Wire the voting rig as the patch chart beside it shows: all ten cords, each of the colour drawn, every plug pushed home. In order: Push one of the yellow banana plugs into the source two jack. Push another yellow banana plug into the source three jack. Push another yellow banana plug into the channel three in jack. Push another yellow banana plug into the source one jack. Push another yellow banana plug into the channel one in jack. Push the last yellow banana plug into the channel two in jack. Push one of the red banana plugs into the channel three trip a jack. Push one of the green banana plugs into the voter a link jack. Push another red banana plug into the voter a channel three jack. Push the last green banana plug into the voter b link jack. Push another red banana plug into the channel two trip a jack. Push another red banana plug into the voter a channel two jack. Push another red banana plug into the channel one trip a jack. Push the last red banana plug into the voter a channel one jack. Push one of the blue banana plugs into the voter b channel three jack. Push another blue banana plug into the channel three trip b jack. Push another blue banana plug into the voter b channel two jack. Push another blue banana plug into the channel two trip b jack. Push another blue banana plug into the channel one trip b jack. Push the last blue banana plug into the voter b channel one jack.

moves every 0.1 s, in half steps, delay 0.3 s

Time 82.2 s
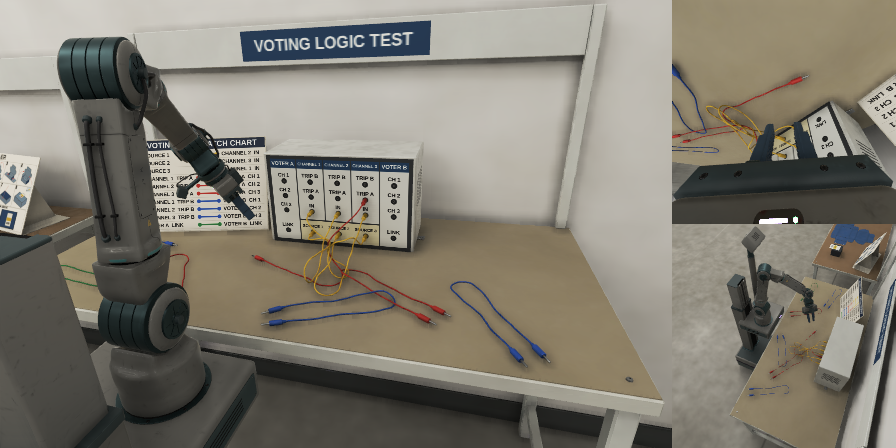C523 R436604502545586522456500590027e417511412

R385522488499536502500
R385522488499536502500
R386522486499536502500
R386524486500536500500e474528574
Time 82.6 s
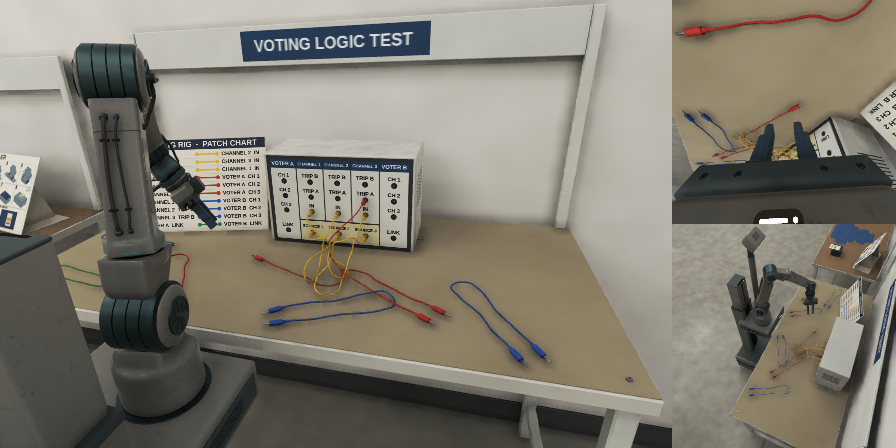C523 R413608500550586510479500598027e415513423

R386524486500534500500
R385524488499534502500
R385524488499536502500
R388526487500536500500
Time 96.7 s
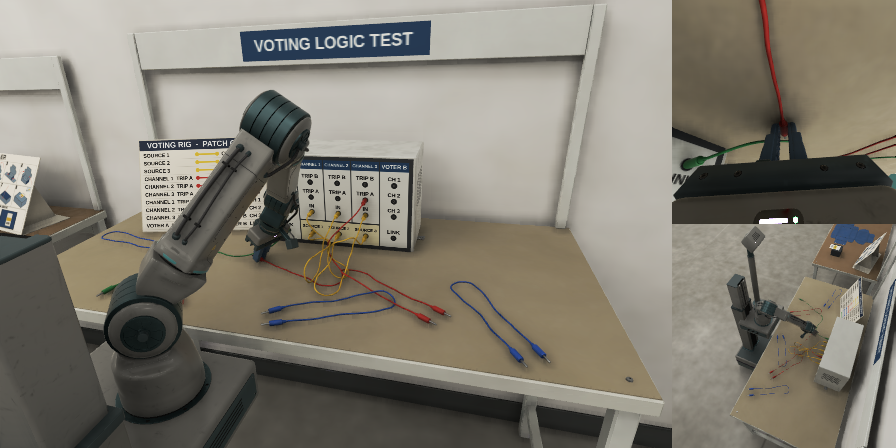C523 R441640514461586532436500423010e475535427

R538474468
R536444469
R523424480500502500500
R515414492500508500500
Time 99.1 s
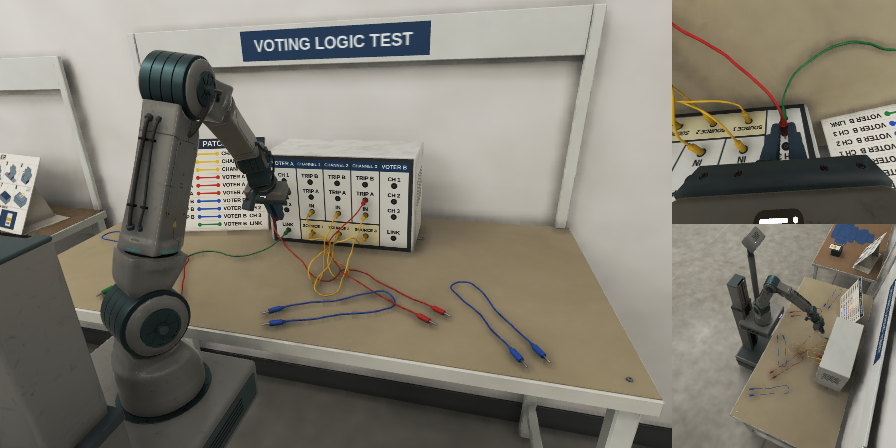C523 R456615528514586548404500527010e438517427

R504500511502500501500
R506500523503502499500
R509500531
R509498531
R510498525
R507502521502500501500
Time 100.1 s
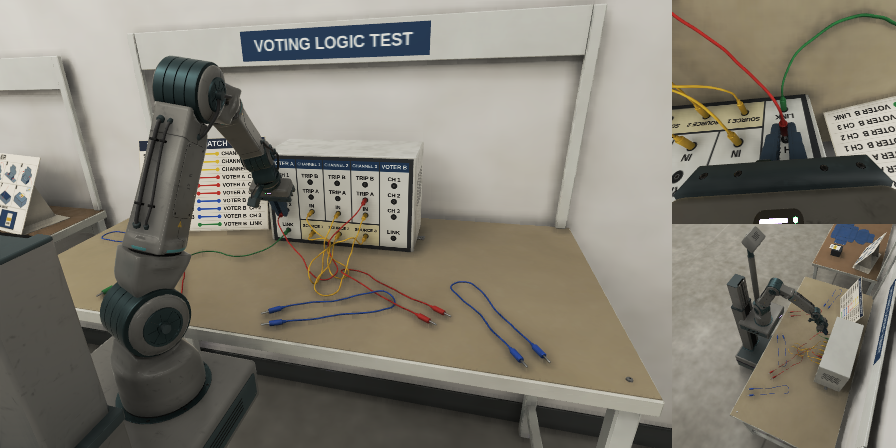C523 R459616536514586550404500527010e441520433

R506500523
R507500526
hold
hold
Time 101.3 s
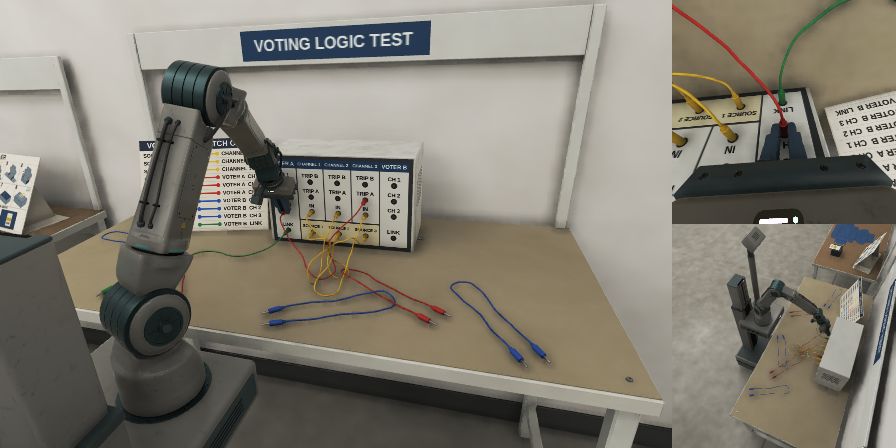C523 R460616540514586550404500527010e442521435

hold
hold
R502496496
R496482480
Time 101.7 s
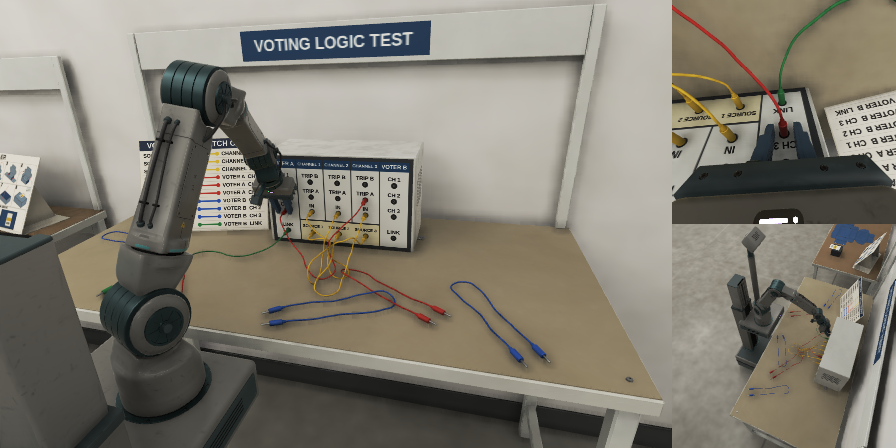C523 R459616540514586550404500528027e442521435

R486464462500496500500
R466454443500484500500
R450456435500470500500
R435472443500454500500
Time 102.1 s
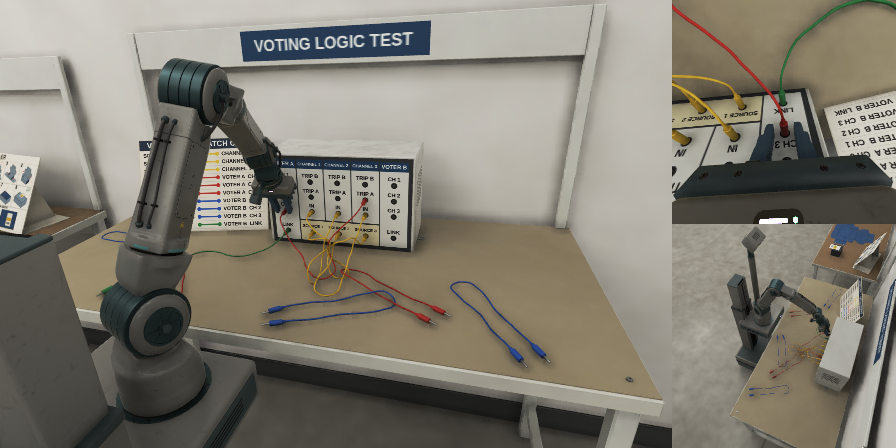C523 R458612536514586550404500527027e440519431

R424488455500442500500
R419502464498436499500e530500461
R419504466499434502500e546506471
R419504466499434502500e555512478
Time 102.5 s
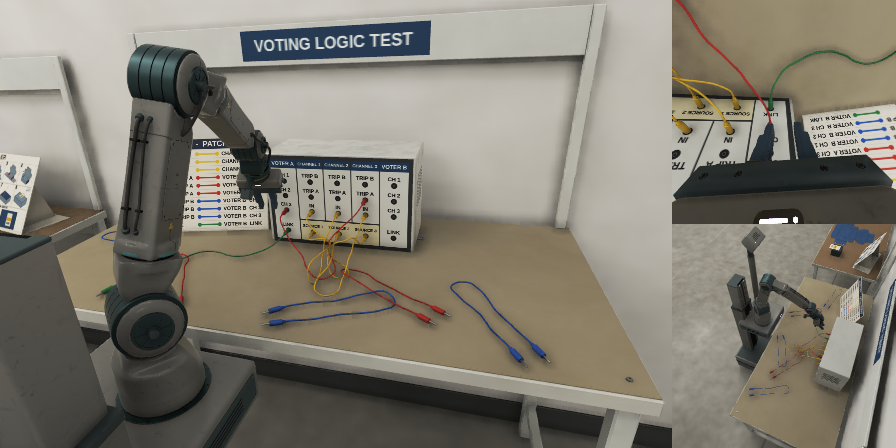C523 R446606525500586552400500499027e437514417

R420504467499434502500
R420506467500434500500
R421506465499434502500
R419508464499434502500
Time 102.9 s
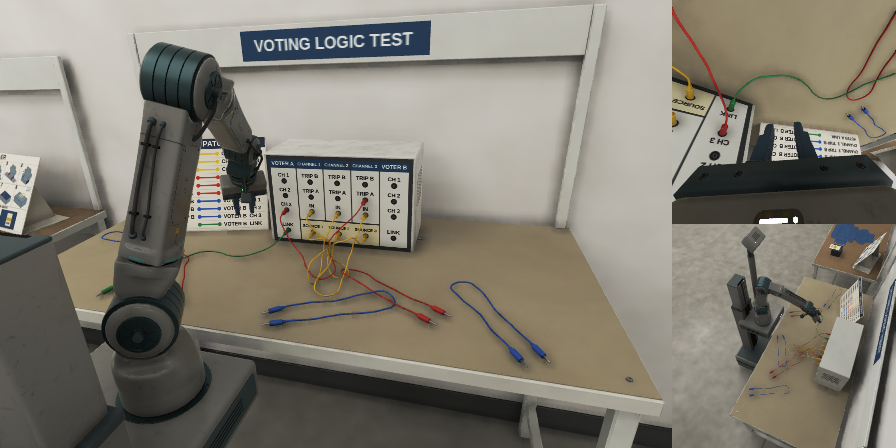C523 R431607518478586546410500456027e447516413

R421508465499434502500
R420508467500434500500
R421508465500434500500
R421510465500434500500
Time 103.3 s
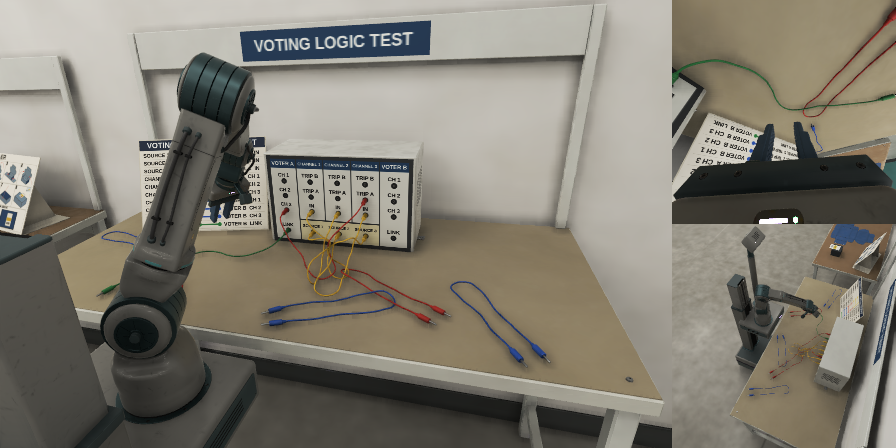C523 R415609510460586531439500421027e459521415

R422512464500434500500
R421512465500436500500
R421514465500436500500
R424514464500436500500
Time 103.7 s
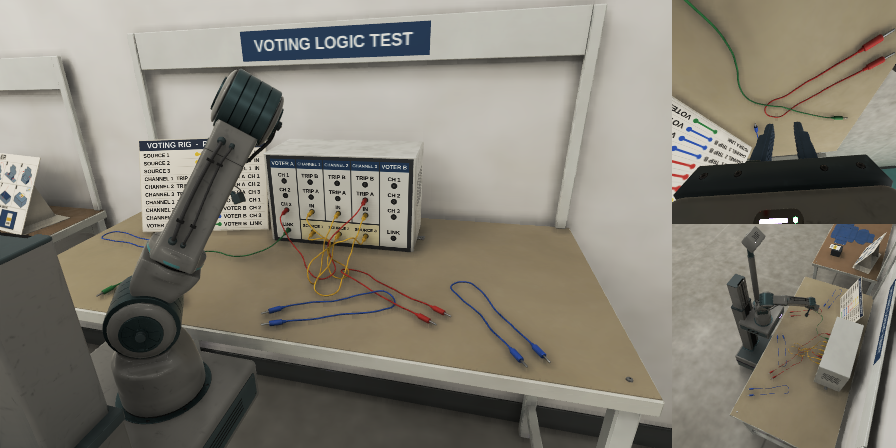C523 R399611503450586510480500402027e466528425

R424516464500434500500
R424514464500434500500
R423516466500436500500
R424516464500436500500
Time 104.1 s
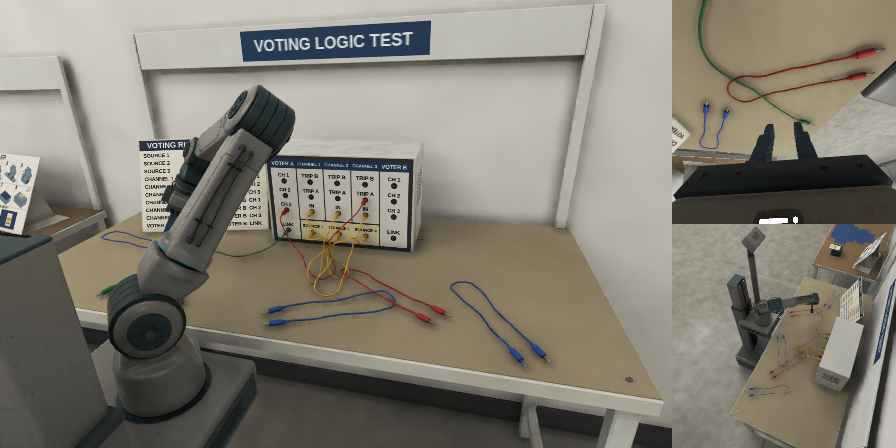C523 R384614496451586487525500403027e467535440

R424516464500436500500
R424518464500436500500
R427524464500438500500
R435534461500448500500
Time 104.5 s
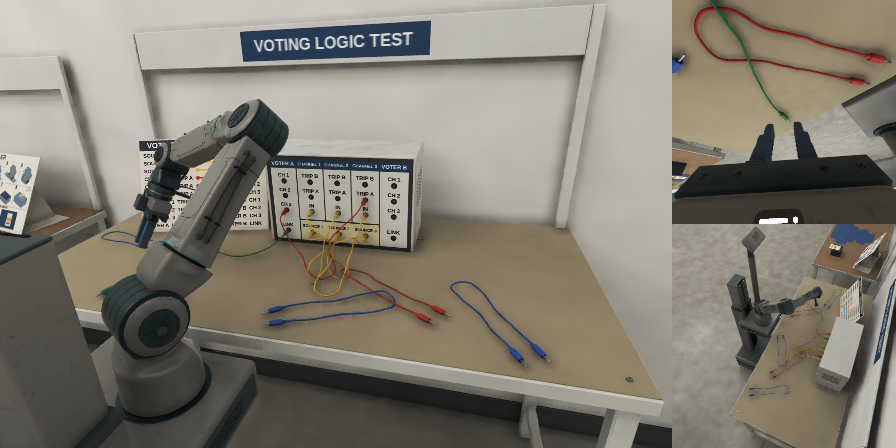C523 R369617489462586467565500424027e459543457

R447540463500462500500
R470532474500480500500
R487520487
R498508495
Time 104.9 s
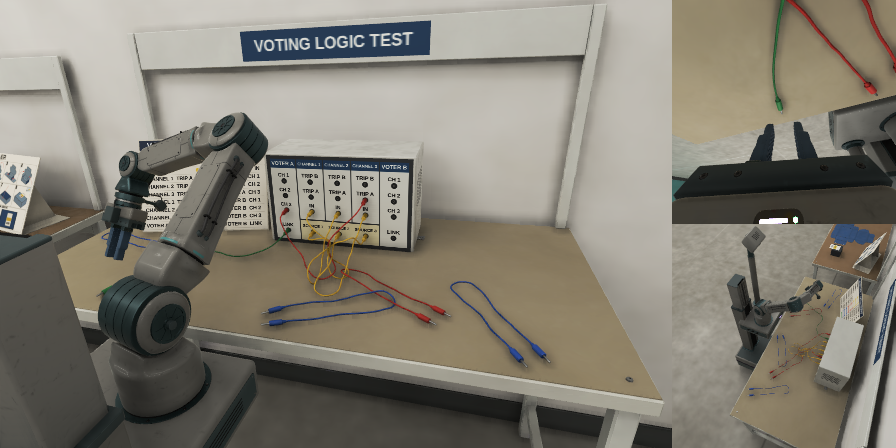C523 R356623481477586456588499453027e446550470

R500504496
hold
hold
hold
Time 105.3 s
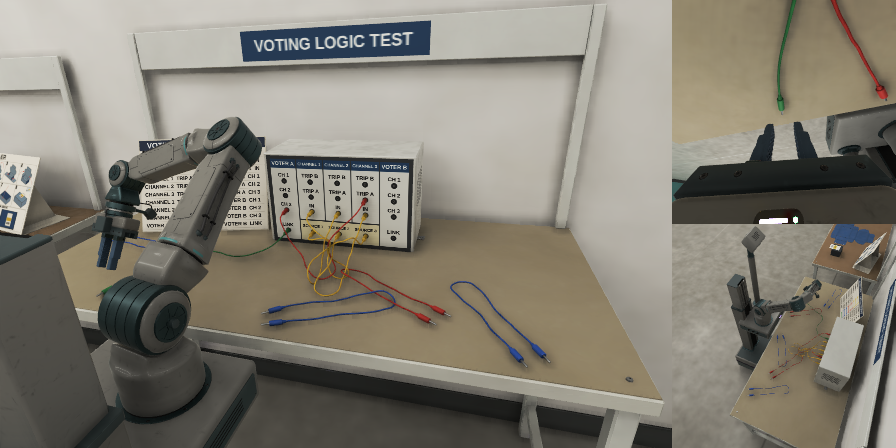C523 R354626479478586455589500455027e445551472

R498516499
R495532497
R492546494
R492548494
R494546495
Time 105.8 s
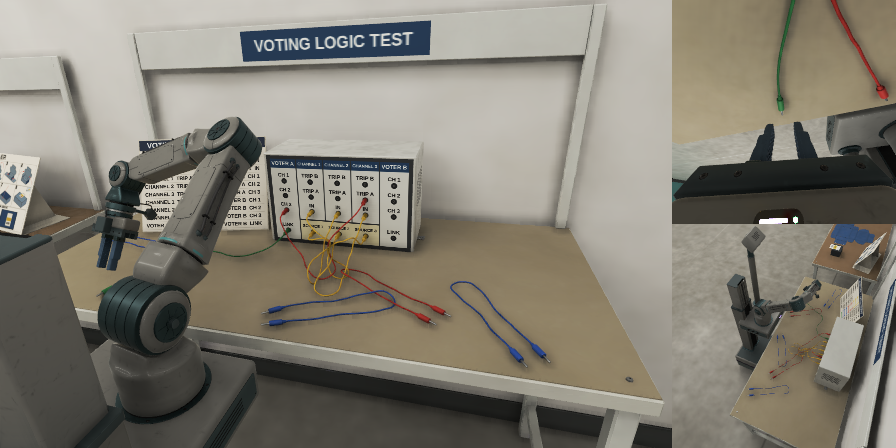C523 R354628479478586455589500455027e444552473

R497538496
R499530497
R498522499
R498514499
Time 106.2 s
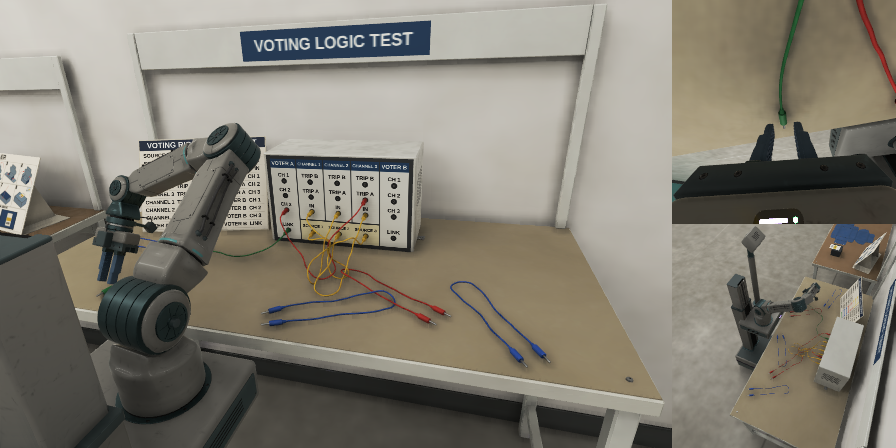C523 R352637478478586455589499455027e442556476

hold
hold
R500504500500500500473
hold
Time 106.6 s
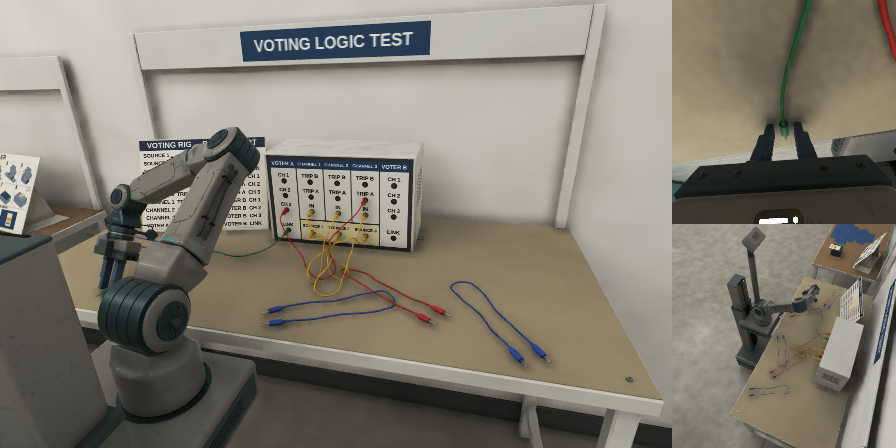C523 R352641478477586455589500455027e442557477

hold
hold
hold
hold
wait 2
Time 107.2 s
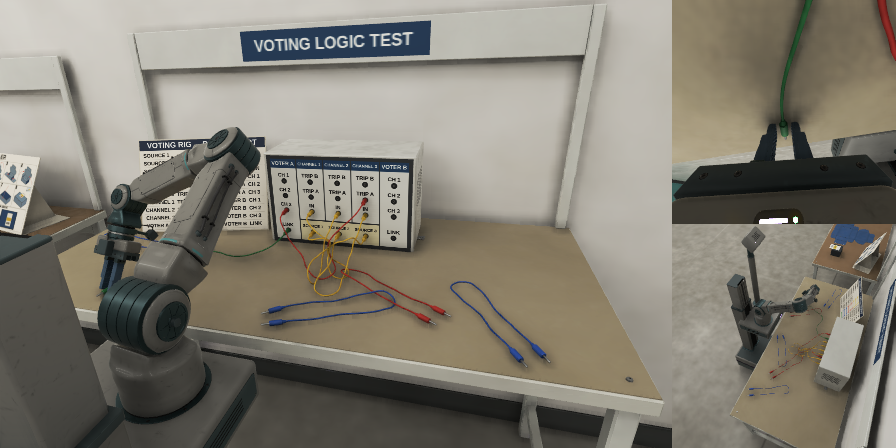C523 R352641478477586455589500455011e442557477

R500500500
R502478501
R505452503
R523428503500510500500
R543422503500520500500
R569426501500534500500
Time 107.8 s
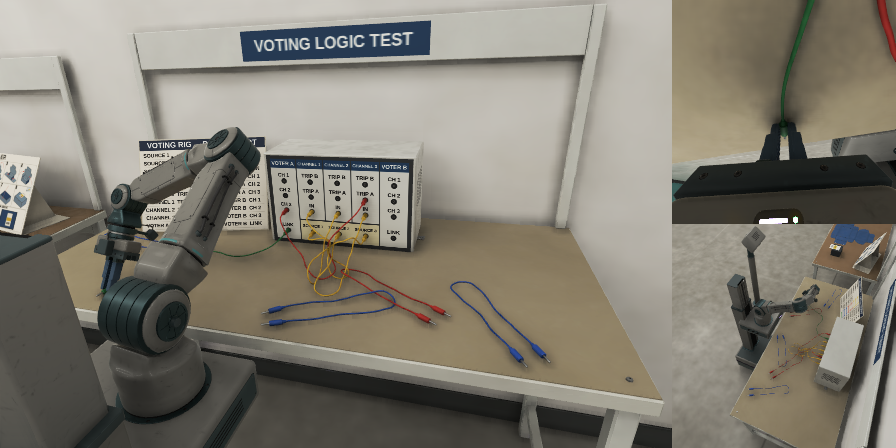C523 R352638478477586455589500455010e443555475

R586436498500542500500e587450405
R599444498498548499500
R606448499498550499500
R606450499498552499500
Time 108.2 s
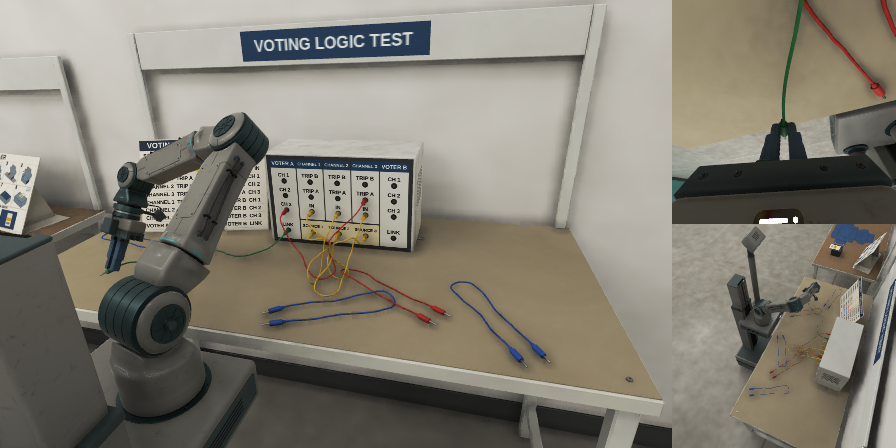C523 R362624479470587460581500441010e456544460

R606450497500552500500
R606450499500552500500
R607450500498554499500
R607452500498554499500
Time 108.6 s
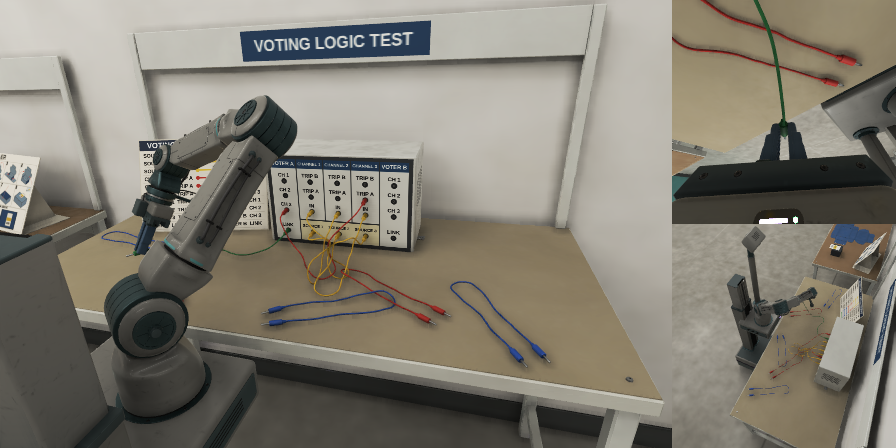C523 R383613479458587473555500416010e471536435

R610452499500554500500
R612456500500554500500
R614460503499554502500
R617468507497556501500
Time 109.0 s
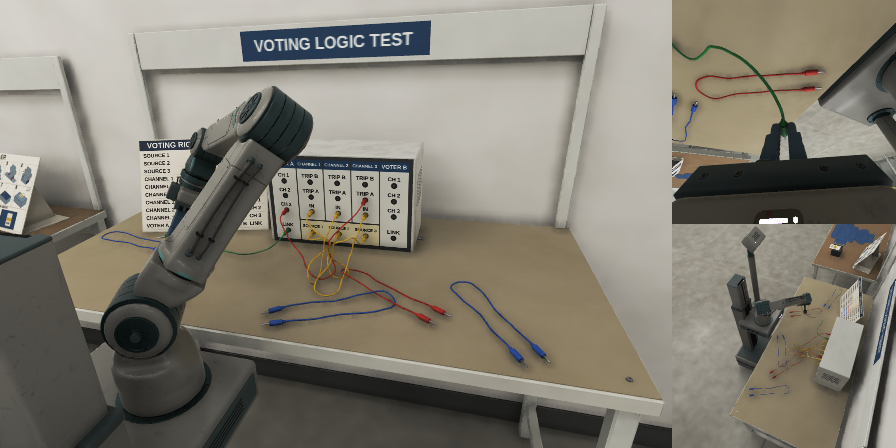C523 R404603479451587490520500402010e477532408

R618474510498556499500
R618482510499558497500
R621488513501558498500e470488443
R623496514500558500500e471488459
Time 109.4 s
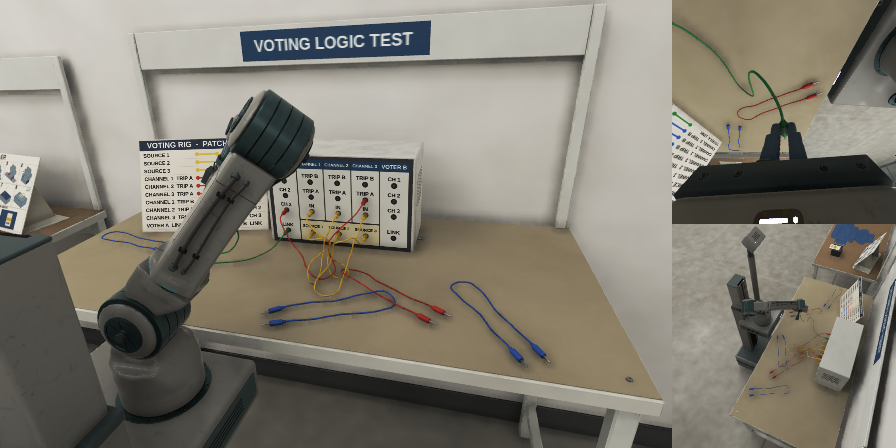C523 R428595480450586509482499402010e477532388

R622504516500556500500e475488474
R621512518498556499500
R622516520501556498500
R621522522501556498500
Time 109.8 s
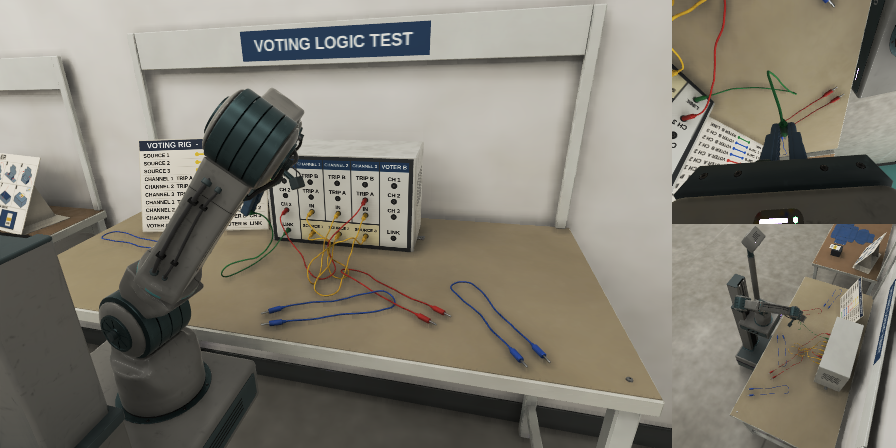C523 R452593482457586527445499416010e472530379

R618528523501554498500
R618530523498554499500
R616532522498554499500
R616530522501554498500
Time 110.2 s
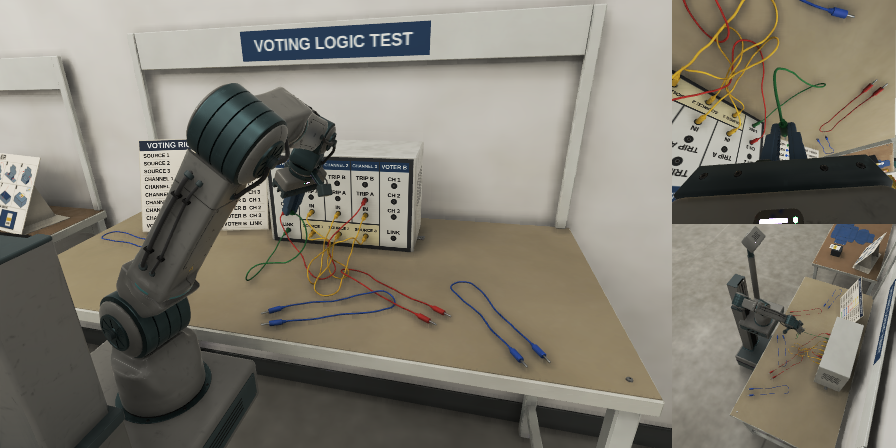C523 R476597486471586541418499443010e470528380

R616530522501554498500
R618530523501554498500
R617532525499554497500
R611536524499552497500
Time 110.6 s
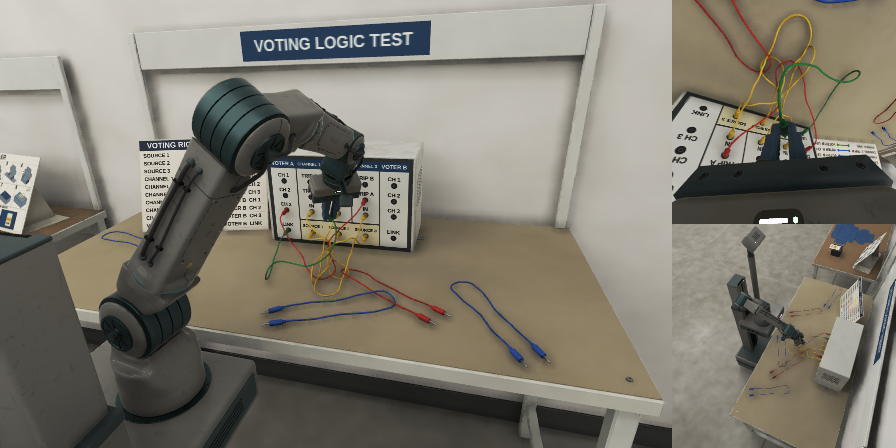C523 R499603491488586549403499477010e471528387

R600542523501546498500
R575556519500534500500
R551566519500524500500
R524572519
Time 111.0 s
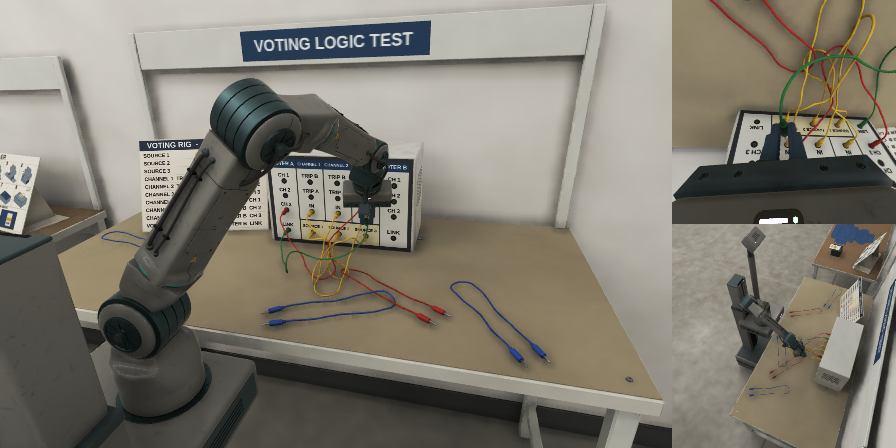C523 R522610496506587549401500513010e475530398

R510572521
R505566527e532534529
R508556533e529532532
R507534530e520524528
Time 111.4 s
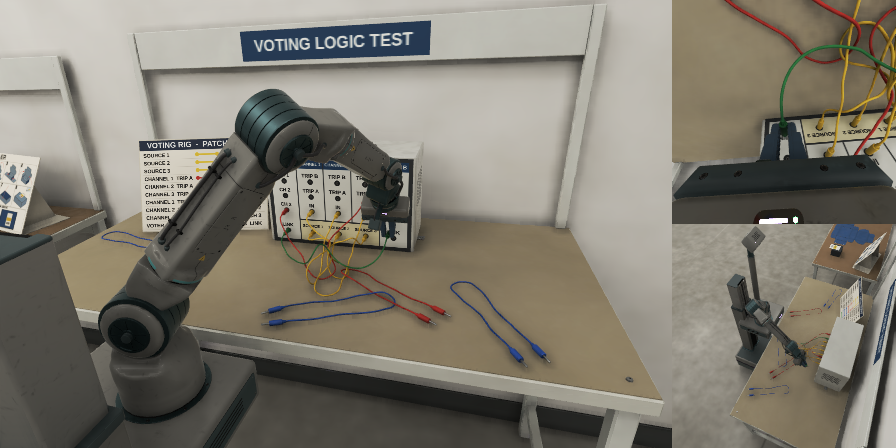C523 R531622499513587548404499527010e481535405

R504514520e509512518
R502500510e503504508
Re500500504
R501500503
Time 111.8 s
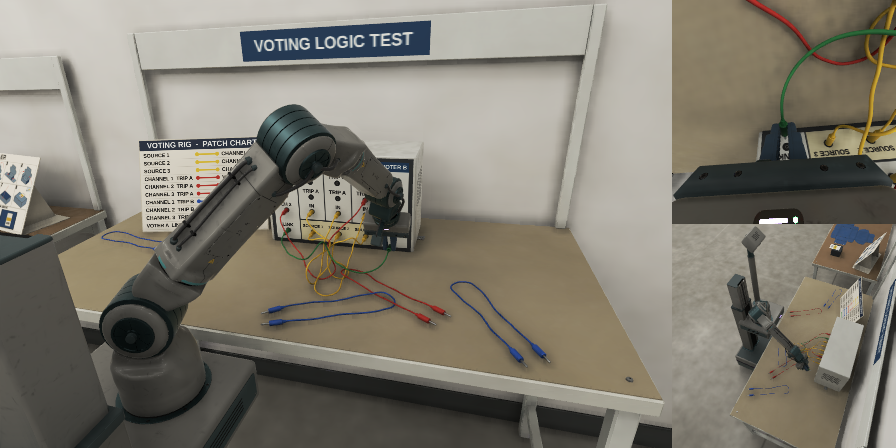C523 R533632505513587548404500526010e485540410

hold
hold
hold
R502498510501500498500
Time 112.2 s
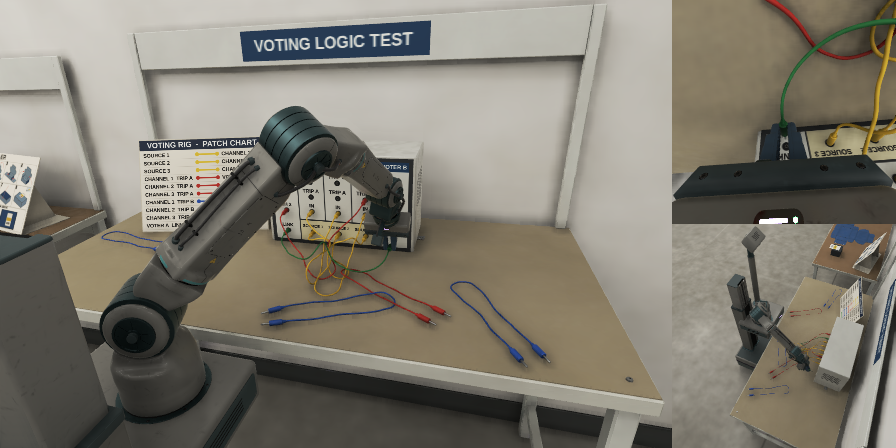C523 R533632506513587548404500526010e485540411

R505498522504500497500
R507498530
R510500529503500499500
R508500524
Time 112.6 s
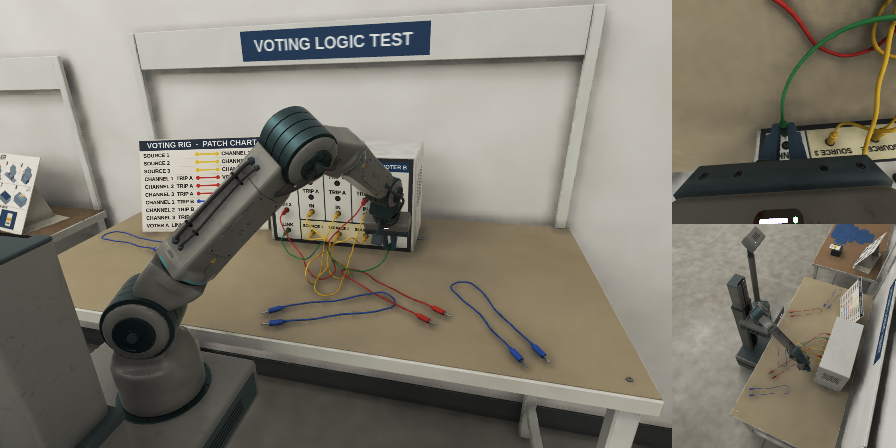C523 R533632508514586549404500526010e485540412

R507504521
R506502519
R505500521
R505500525
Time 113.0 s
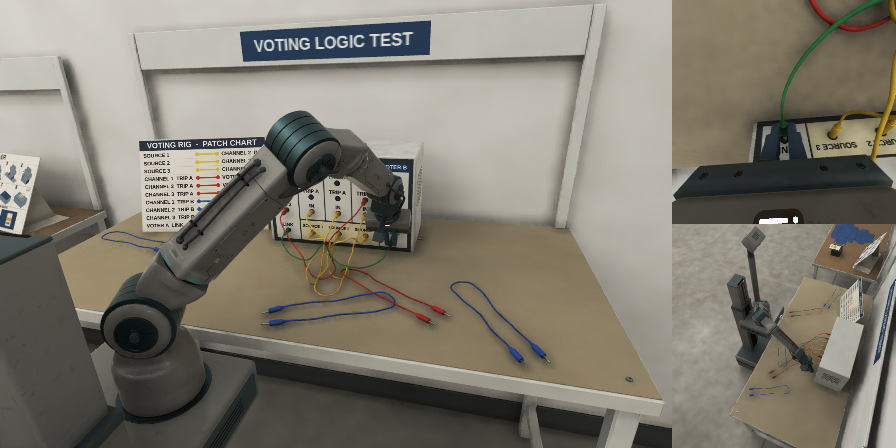C523 R535632513514585550404500526010e487543416

R506500528
R505500525
R507500526
hold
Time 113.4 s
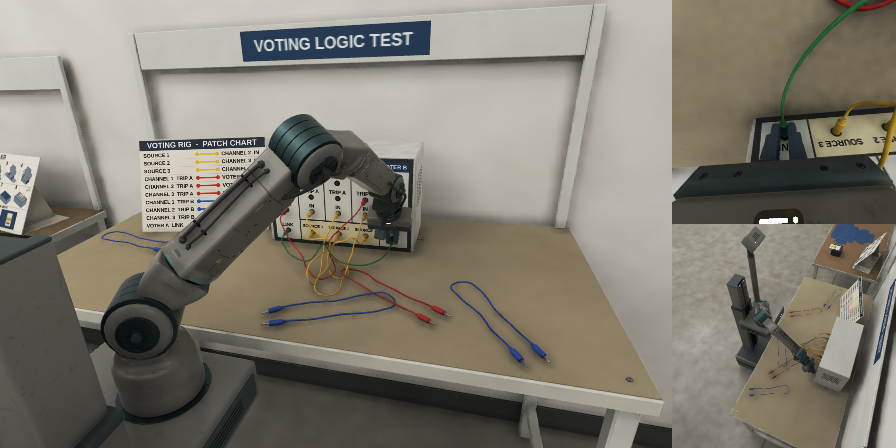C523 R536632516514586549404500527010e487544419

R503500517
R502500510
R498500504
R497500501
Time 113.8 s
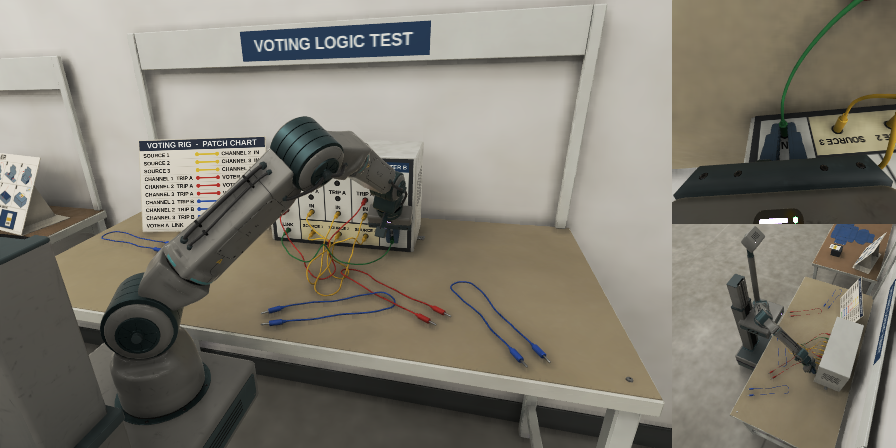C523 R536632517513586549404500527010e488545420

R498500499
hold
hold
R497500501502500501517
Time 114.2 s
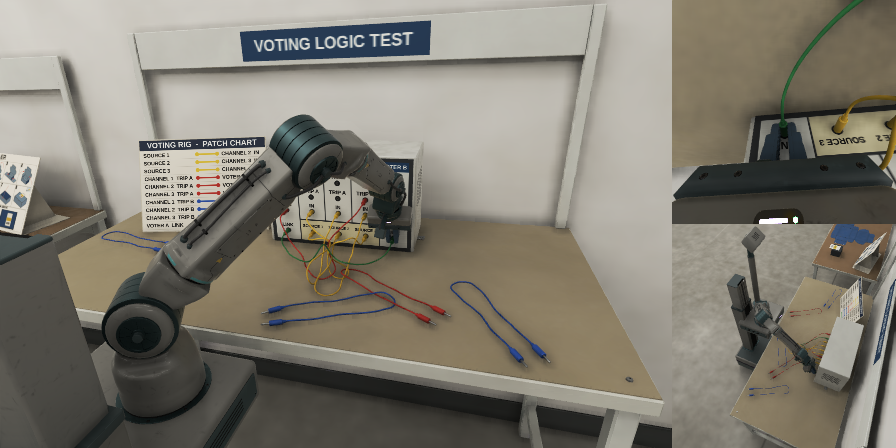C523 R536632517514586549404501527010e487544419

hold
hold
hold
hold
hold
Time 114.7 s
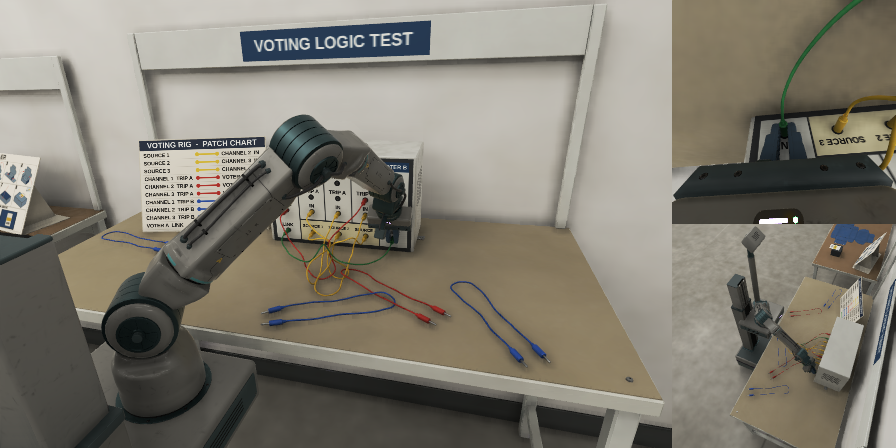C523 R536632517514585550404500527010e487544419

hold
hold
R498488495
R495466484e492484476
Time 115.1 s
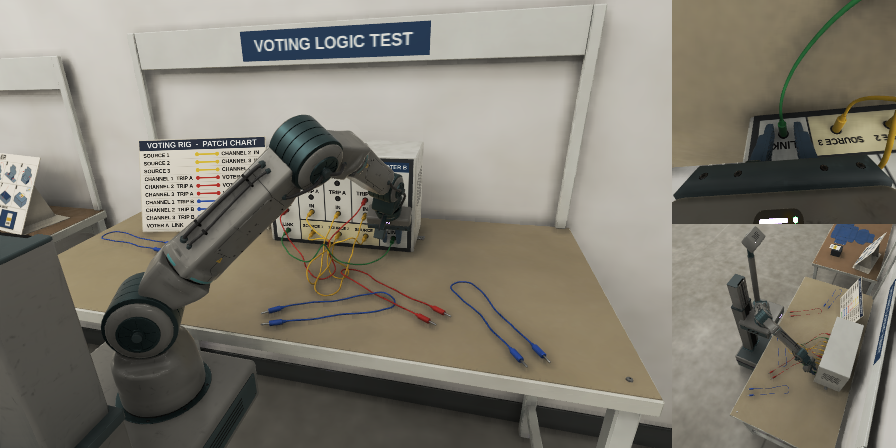C523 R536632517514585550404500527027e487544419

R492442471
R489424463
R490420457500506500500
R493424447500518500500
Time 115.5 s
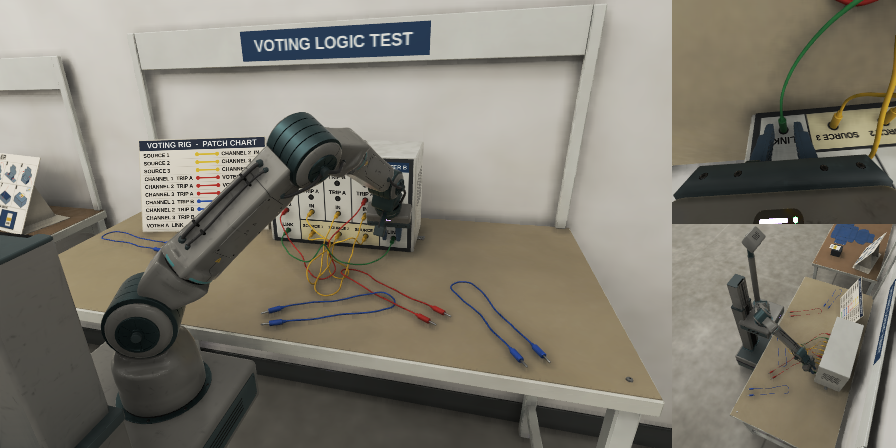C523 R535626514514585550404500527027e486541415

R502440438499534502500
R509466437499548502500
R516488441497558501500
R518500442497562501500
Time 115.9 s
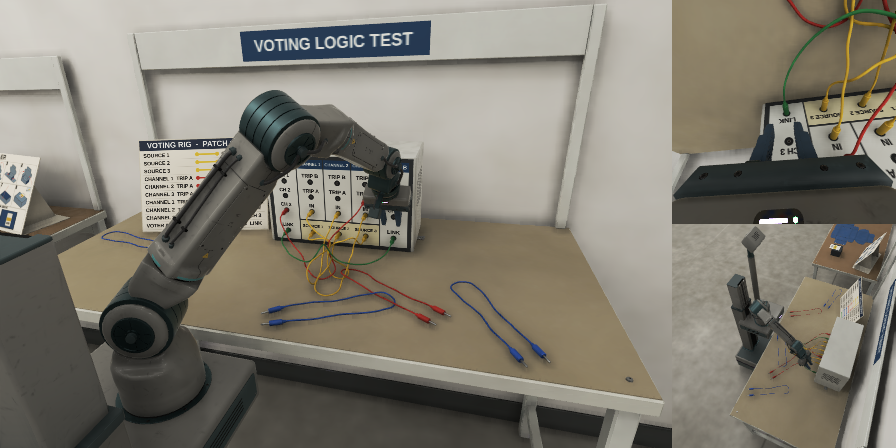C523 R534612504520585548408500538027e475531408

R518502442499562502500
R519504440500562500500
R518504442500564500500
R515506443498564499500
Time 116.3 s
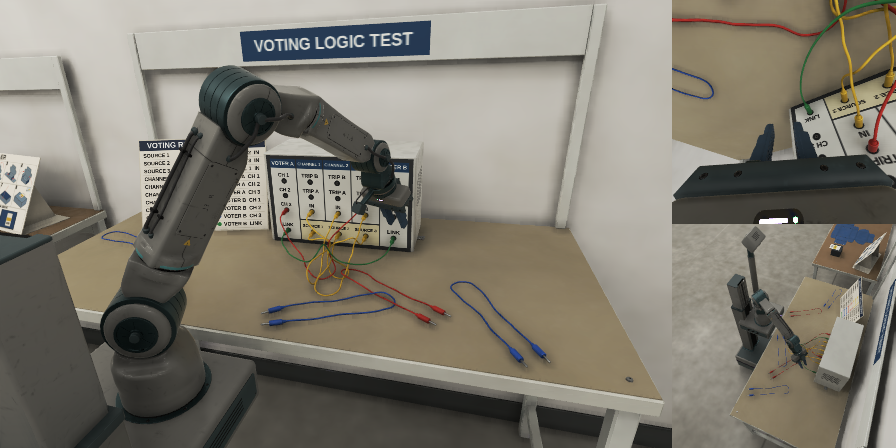C523 R538610492537586536431500572027e462522412

R515508443497562501500e479496530
R518510442499562502500
R519512440499564502500
R515514443499564502500
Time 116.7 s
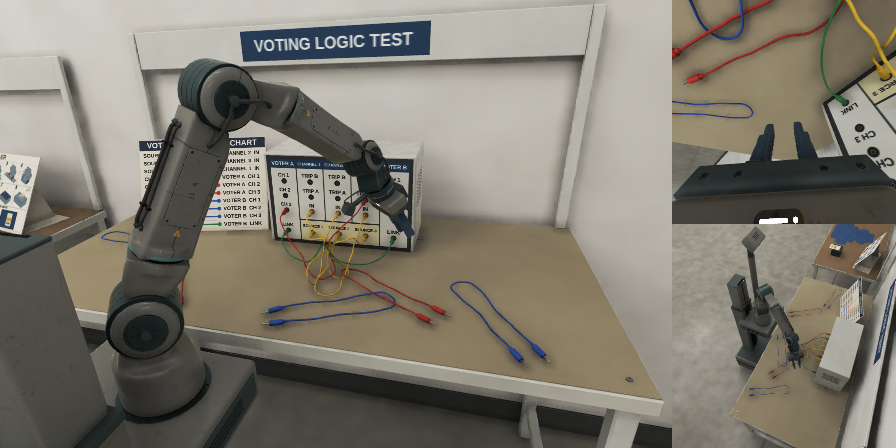C523 R541611480549586517467500594027e454520419

R515514443499562502500
R516514441500562500500
R516516441500562500500
R514518445499562502500
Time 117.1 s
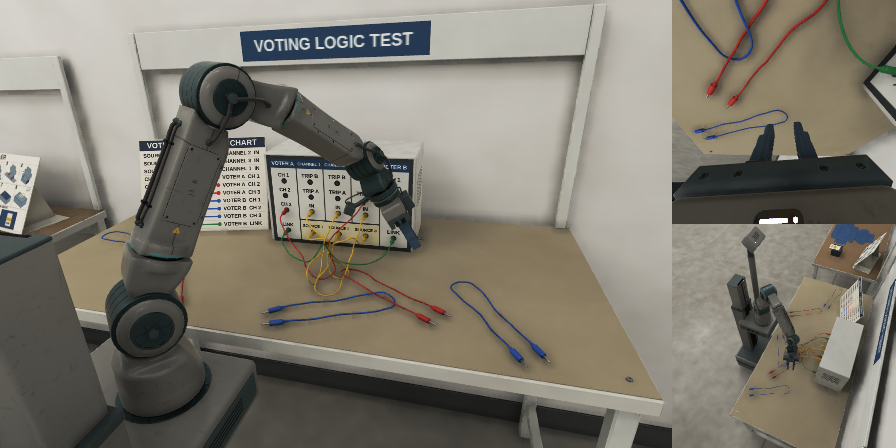C523 R545614469550586495510500599027e454521424

R515520443499562502500
R516522441499562502500
R518530442500556500500e539528515
R522540446500544500500
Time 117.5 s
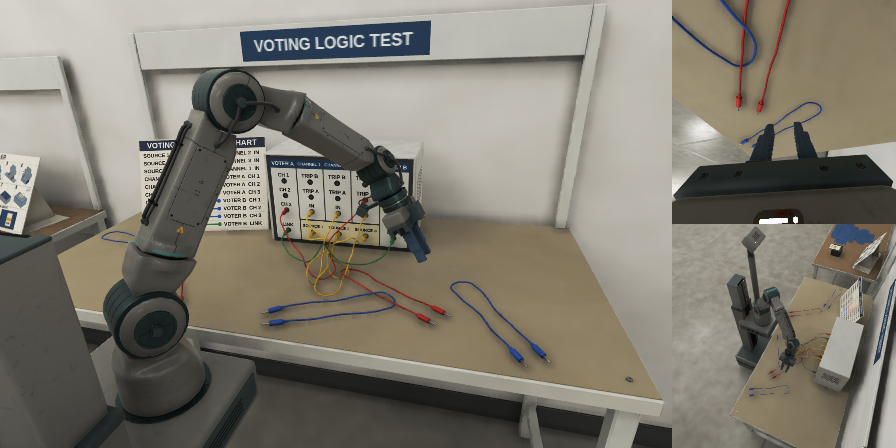C523 R548617457543587475551500586027e458525429

R519540458500528500500
R512528477
R504512491500504500500
R502506496
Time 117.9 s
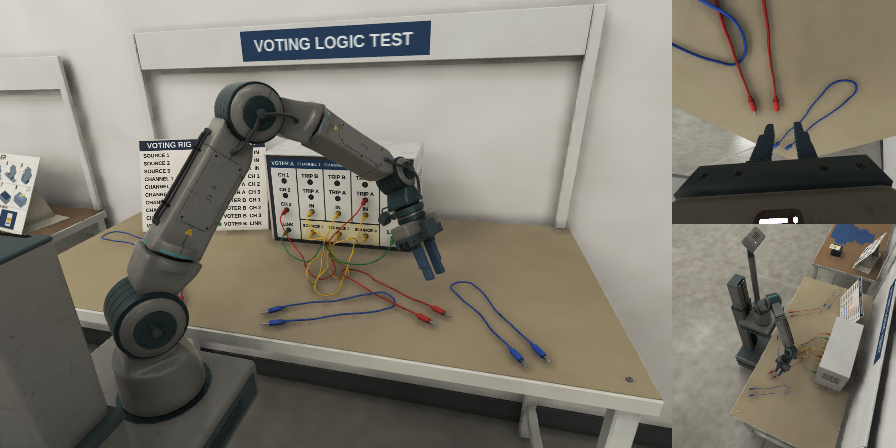C523 R552624447533587462575500566027e465530432

hold
hold
hold
R500514496
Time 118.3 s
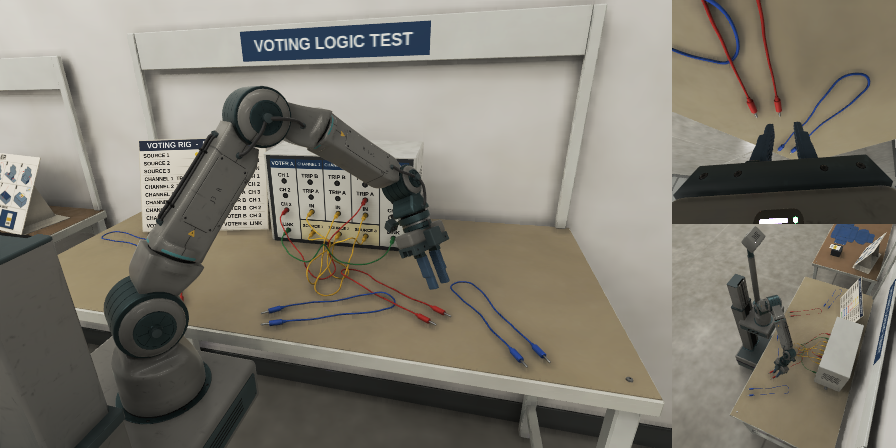C523 R553626445532587462576500564027e466531433

R500532491
R501546485
R499548484
R500546487
R500542491
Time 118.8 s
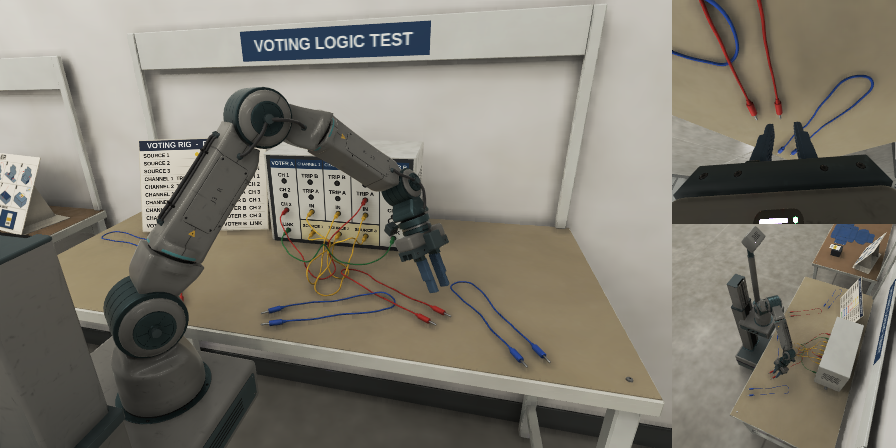C523 R553630444532587462576500565027e468533434

R500532496
R499522497
R500512500
R500510500
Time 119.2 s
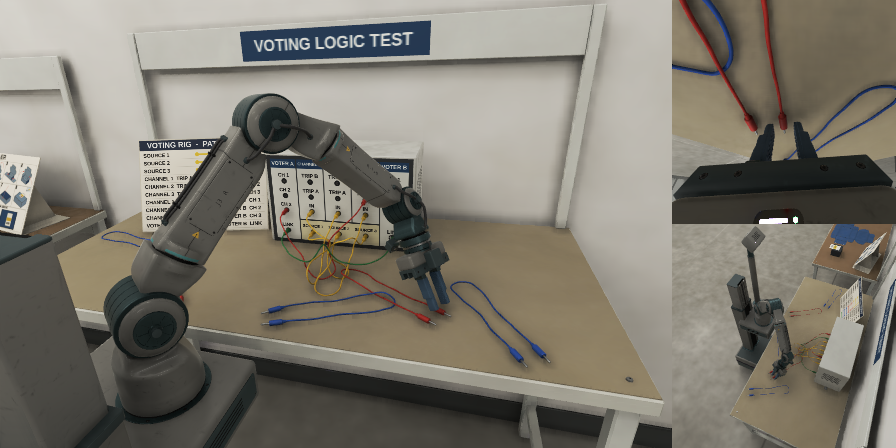C523 R553639442532587462576500565027e470535435

hold
hold
R500510500500500500473
hold
